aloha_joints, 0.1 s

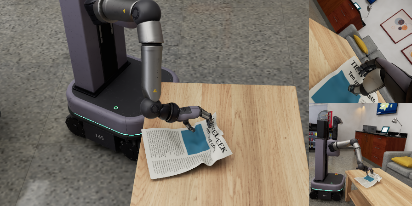R joints 116 14 -32 90 -76 75 32, 539 -286 489, 35 25 -90, 65 63 42, 42, tips 12 11 105, 18 67 106, 3 66 105, -11 66 102. Torso joints 365. Camera 1108 -1379 1699, -42 61 -67, 85 53 -5
[2.030, 0.244, -0.559, 1.565, -1.319, 1.306, 0.557, 0.53, 0.012, 0.011, 0.105, 0.018, 0.067, 0.106, 0.003, 0.066, 0.105, -0.011, 0.066, 0.102, 0.365]

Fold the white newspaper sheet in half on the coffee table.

[1.940, 0.360, -0.498, 1.468, -1.276, 1.383, 0.513, 0.45, 0.012, 0.014, 0.105, 0.018, 0.064, 0.106, 0.003, 0.064, 0.105, -0.011, 0.064, 0.102, 0.365]
